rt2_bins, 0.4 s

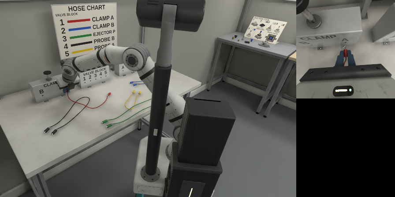R 310 683 911, 34 40 -85, 76 -65 0, 12. Base. Camera -629 168 1513, 84 3 -54, 8 -99 7

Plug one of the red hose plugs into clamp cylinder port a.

0 135 134 127 130 127 128 255 128 128 128
